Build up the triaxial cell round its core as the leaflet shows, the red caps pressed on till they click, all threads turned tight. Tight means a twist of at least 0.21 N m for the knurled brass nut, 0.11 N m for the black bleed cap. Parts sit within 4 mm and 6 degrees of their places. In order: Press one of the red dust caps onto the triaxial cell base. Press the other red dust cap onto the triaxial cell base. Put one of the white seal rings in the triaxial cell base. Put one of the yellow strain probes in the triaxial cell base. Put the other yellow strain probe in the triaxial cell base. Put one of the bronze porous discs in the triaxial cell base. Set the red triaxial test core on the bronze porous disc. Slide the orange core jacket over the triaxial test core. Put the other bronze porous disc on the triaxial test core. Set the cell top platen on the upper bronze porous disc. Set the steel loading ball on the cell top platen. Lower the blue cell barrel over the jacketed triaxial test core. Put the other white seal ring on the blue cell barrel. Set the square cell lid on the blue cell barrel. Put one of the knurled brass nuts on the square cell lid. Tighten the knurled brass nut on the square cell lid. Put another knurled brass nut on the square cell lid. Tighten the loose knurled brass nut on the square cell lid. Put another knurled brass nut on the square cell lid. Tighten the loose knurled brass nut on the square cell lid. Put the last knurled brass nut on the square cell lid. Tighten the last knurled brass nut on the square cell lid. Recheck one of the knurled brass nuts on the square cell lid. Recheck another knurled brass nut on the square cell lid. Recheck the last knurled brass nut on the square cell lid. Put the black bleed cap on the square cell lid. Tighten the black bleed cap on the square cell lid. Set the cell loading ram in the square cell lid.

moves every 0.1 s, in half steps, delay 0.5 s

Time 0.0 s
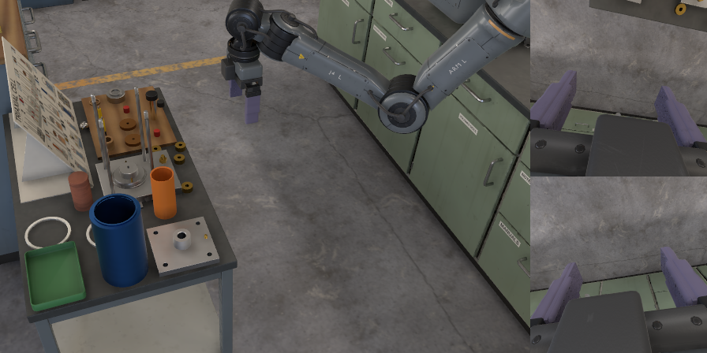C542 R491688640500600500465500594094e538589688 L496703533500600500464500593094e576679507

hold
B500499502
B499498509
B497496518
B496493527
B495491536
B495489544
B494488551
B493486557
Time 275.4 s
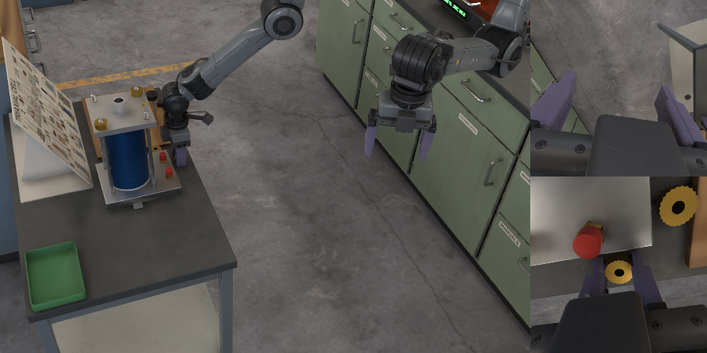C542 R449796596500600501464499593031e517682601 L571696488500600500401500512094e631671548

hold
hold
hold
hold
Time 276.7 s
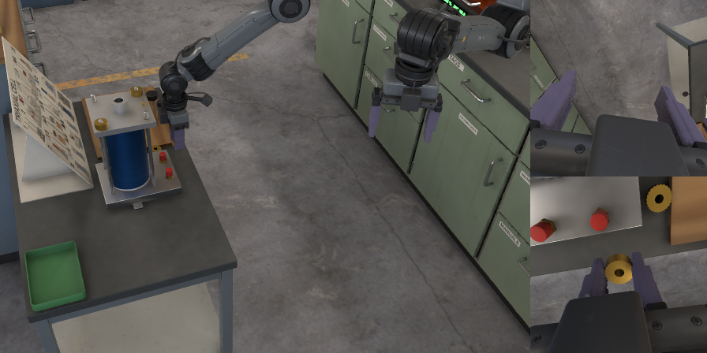C542 R449777594500600501465499594031e525671601 L571684488500600500401500512094e631659548

R497406458500444500500
R494408455500440500500
R480414448499440498500
R463424444501442497500
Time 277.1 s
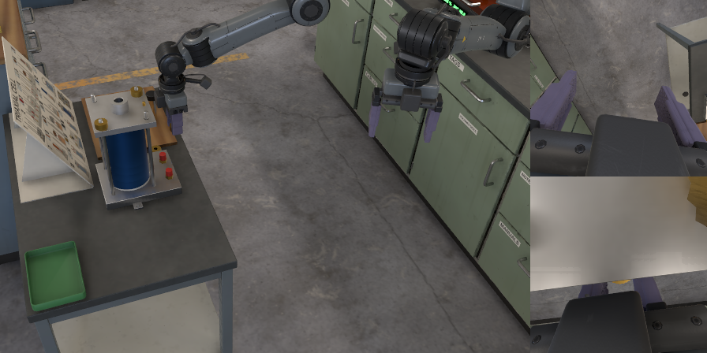C542 R449757585499600500458499591031e534672601 L571684487500600500401500512094e631659548

R451438447502450499500
R450452454501460497500
R459466465499474498500
R469476474500488500500
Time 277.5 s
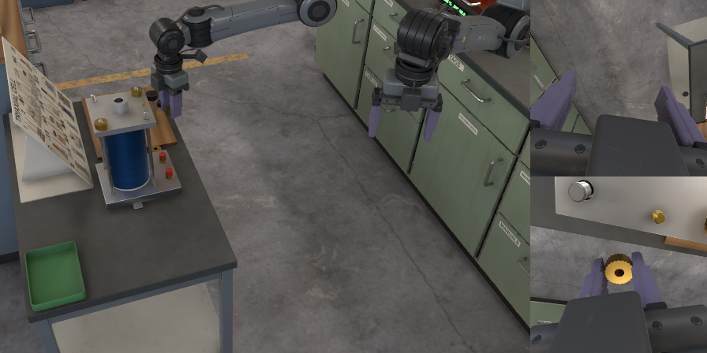C542 R448736575498600500425499566031e534672598 L571684488500600500401500512094e631659548

R486490488500496500500
hold
R500500500
hold
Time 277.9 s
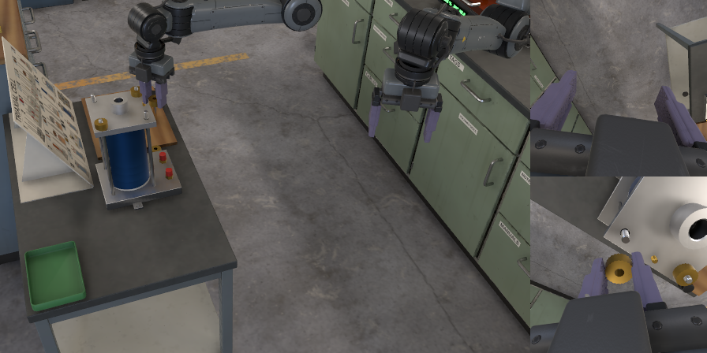C542 R438724564500600501407500536031e522670590 L571684488500600500401500512094e631659548

R500500500
R500516500
R498530501
R498530501
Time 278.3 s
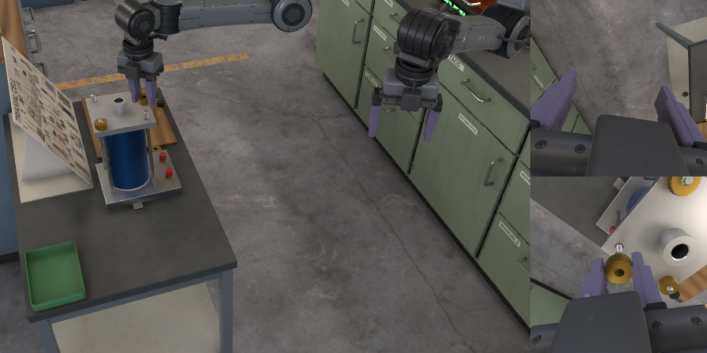C542 R436722562500600501406500533031e520670589 L571684488500600500401500512094e631659548

R498524501498500501500
R500522500
R500520500
R500518500
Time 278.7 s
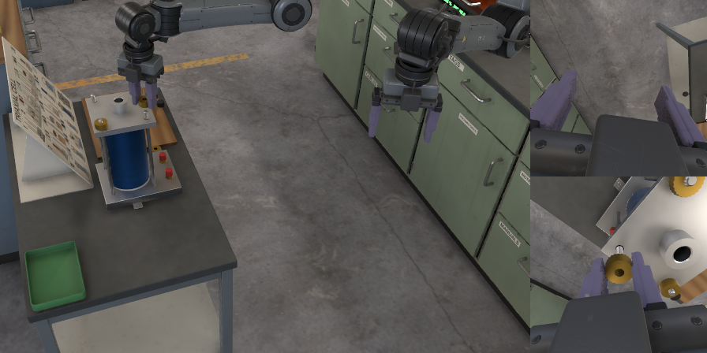C542 R435725562500600501406500533031e520670591 L571684488500600500401500512094e631659548

R500514500
R500508500
hold
hold
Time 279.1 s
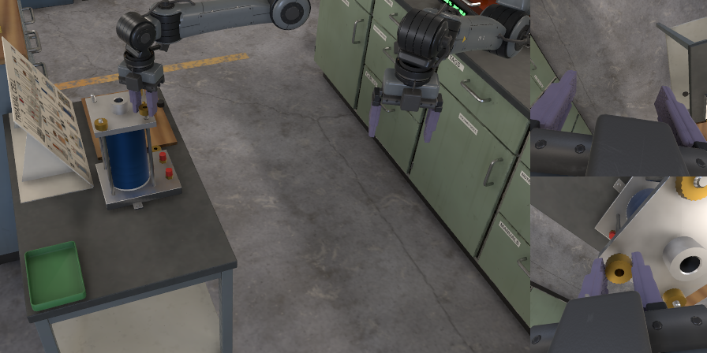C542 R435730562500600500406500533031e519670592 L571684488500600500401500512094e631659548

R499500498500544500500
R499500498500590500500
R499500498500604500500
R499500498500606500500
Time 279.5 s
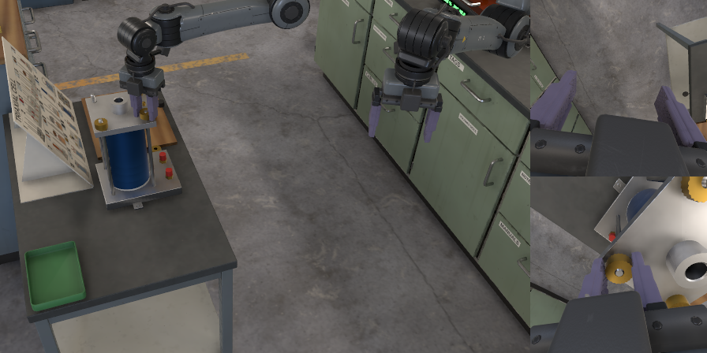C542 R435733562500600500406500533031e519670593 L571684488500600500401500512094e631659548

R499500498498606501500
R501500497498606501500
R501500497500604500500
R501500497500604500500
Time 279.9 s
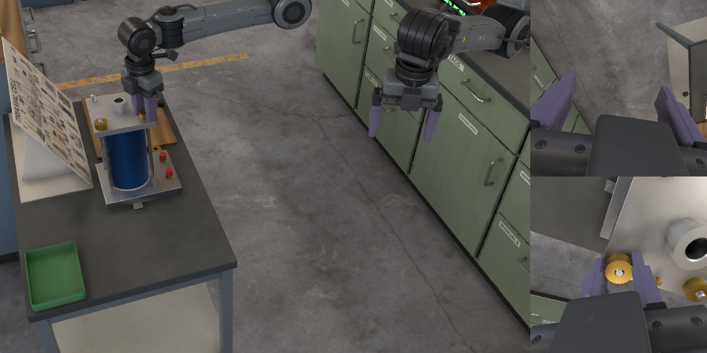C542 R435733562500600500435500576031e520670593 L571684488500600500401500512094e631659548

R501500497498606501500
R500500496498606501500
R500500496500606500500
R500500496498606501500
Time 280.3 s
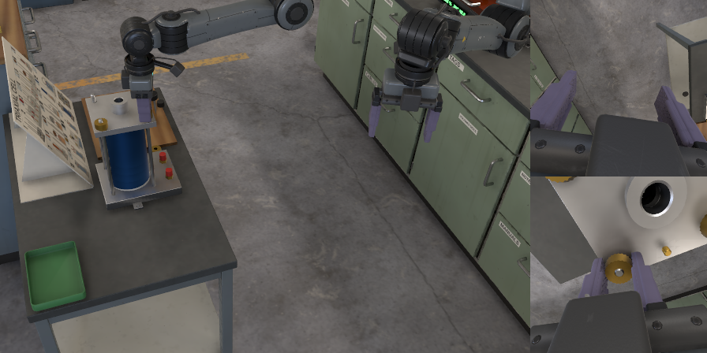C542 R435733563500600500500500600031e521670592 L571684488500600500401500512094e631659548

R500500496498606501500
R500500496498606501500
R499500494498606501500
R498500494498602501511
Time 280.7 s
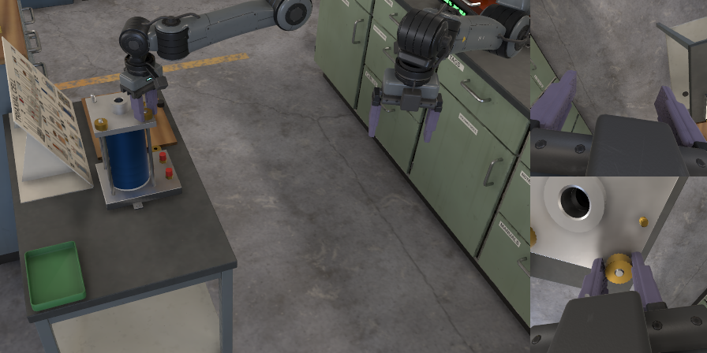C542 R435733563500600501571500570031e519670591 L571684488500600500401500512094e631659548

R498500494498576501500
R498500494498548501500
R498500494498524501500
hold
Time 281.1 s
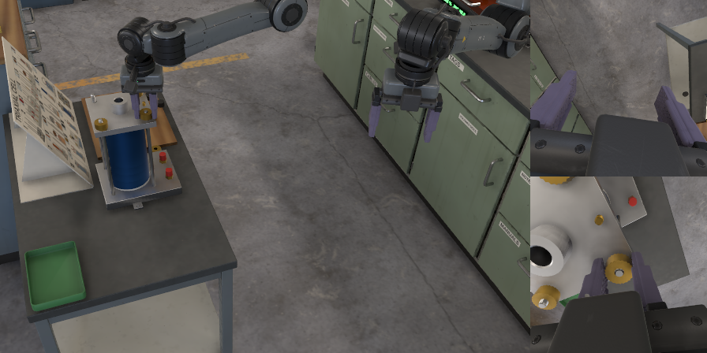C542 R436733563500600501599500487031e515668586 L571684488500600500401500512094e631659548

hold
hold
R500500500
hold
